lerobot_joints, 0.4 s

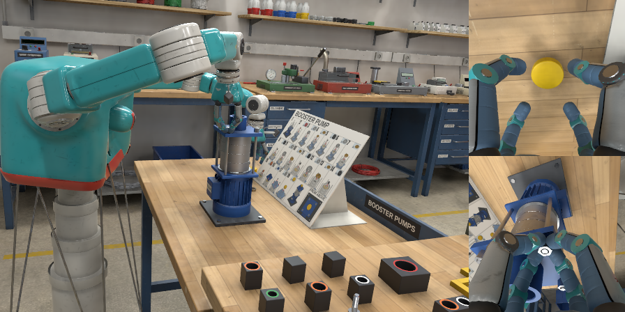R joints 108 50 -76 104 110 -82 -58, 431 -86 267, 6 14 -99, -71 71 5, 8, tips 0 -11 122, 8 0 122, 0 11 122, -12 0 123. L joints 79 61 -83 76 -85 75 -1, 552 360 54, 0 0 -100, 86 -52 0, 60, tips 0 37 123, 37 0 123, 0 -36 123, -36 0 123. Torso joints 349. Base. Camera 387 -1174 498, 6 96 -27, 100 -4 7
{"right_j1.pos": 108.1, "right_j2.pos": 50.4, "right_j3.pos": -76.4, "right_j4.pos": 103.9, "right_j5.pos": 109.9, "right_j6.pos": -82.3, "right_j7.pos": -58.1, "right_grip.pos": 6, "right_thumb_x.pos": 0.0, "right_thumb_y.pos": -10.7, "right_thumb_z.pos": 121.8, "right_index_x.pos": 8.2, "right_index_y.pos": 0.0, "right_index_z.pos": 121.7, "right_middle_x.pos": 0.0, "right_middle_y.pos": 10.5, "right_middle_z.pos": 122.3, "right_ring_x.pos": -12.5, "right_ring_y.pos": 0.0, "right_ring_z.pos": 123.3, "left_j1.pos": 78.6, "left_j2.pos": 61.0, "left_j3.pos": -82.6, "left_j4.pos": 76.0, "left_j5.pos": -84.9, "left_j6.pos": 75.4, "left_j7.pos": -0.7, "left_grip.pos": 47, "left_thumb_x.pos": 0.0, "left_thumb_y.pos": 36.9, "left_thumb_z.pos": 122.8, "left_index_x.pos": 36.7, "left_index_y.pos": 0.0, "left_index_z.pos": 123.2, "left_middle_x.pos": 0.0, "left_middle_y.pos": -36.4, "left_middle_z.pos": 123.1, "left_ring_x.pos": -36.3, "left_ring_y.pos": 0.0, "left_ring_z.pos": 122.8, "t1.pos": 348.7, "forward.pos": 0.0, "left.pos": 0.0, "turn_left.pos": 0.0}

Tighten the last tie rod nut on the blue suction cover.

{"right_j1.pos": 112.4, "right_j2.pos": 51.2, "right_j3.pos": -82.0, "right_j4.pos": 103.7, "right_j5.pos": 112.8, "right_j6.pos": -78.6, "right_j7.pos": -4.3, "right_grip.pos": 0, "right_thumb_x.pos": 0.0, "right_thumb_y.pos": 4.2, "right_thumb_z.pos": 112.9, "right_index_x.pos": -12.7, "right_index_y.pos": 1.0, "right_index_z.pos": 107.8, "right_middle_x.pos": 0.0, "right_middle_y.pos": -12.5, "right_middle_z.pos": 106.4, "right_ring_x.pos": 16.0, "right_ring_y.pos": 1.0, "right_ring_z.pos": 103.3, "left_j1.pos": 78.8, "left_j2.pos": 61.0, "left_j3.pos": -82.5, "left_j4.pos": 76.0, "left_j5.pos": -84.9, "left_j6.pos": 75.5, "left_j7.pos": -0.7, "left_grip.pos": 47, "left_thumb_x.pos": 0.0, "left_thumb_y.pos": 36.3, "left_thumb_z.pos": 122.8, "left_index_x.pos": 36.6, "left_index_y.pos": 0.0, "left_index_z.pos": 123.1, "left_middle_x.pos": 0.0, "left_middle_y.pos": -36.5, "left_middle_z.pos": 123.0, "left_ring_x.pos": -36.4, "left_ring_y.pos": 0.0, "left_ring_z.pos": 122.7, "t1.pos": 347.5, "forward.pos": 0.0, "left.pos": 0.0, "turn_left.pos": 0.0}
